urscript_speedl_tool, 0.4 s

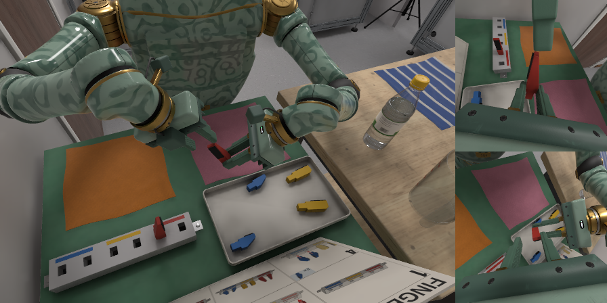R -39 386 320, 48 84 28, 86 -50 3, 38. L 20 454 327, -71 70 -2, -3 1 100, 21. Base. Camera 595, 3 80 61, 100 -4 0

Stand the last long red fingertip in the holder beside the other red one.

speedl(in_tool([-0.008, 0.016, 0.025, 0.02, -0.01, 0.01]), a=5) # right
rq_move(167) # right
speedl(in_tool([0.000, 0.000, 0.000, 0.00, 0.00, 0.00]), a=5) # left
rq_move(254) # left
set_base([0.000, 0.000, 0.000])
